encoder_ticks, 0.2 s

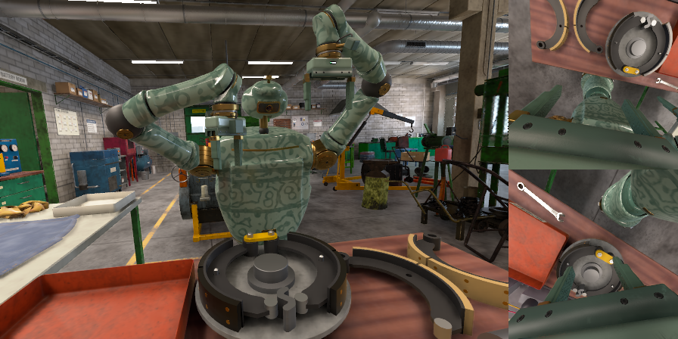R joints 136 40 -81 116 -103 131 -10, 390 -149 293, 0 0 -100, -70 71 -1, 70. L joints 164 29 -98 88 -95 144 -172, 389 138 437, 0 0 -100, 0 -100 0, 110. Torso joints 201. Base. Camera 1017 -167 358, -98 14 -14, 14 99 -4
3596,2498,1128,3367,879,3541,1939,70,3910,2378,929,3051,968,3688,97,110,201,0,0,2048

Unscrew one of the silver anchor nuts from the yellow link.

3547,2489,1144,3387,853,3528,2219,65,3910,2378,929,3051,968,3688,97,110,201,0,0,2048
